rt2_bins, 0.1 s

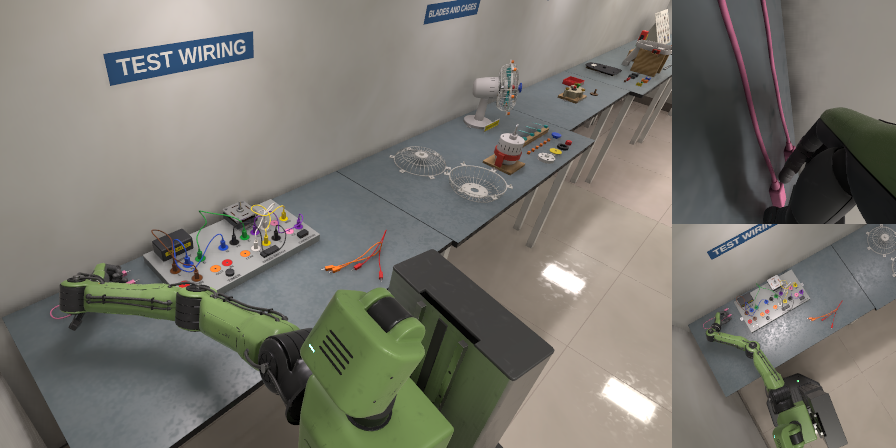R 244 -790 13, -76 -15 -63, 19 -98 0, 15, tips 15 26 124, 15 68 126, 6 44 74, -10 40 66. Base. Camera 327 235 957, -49 -63 -61, -82 56 9

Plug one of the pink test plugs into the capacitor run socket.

0 128 128 128 128 128 128 234 128 128 128 128 128 128 128 128 128 128 128 128 128 128 128
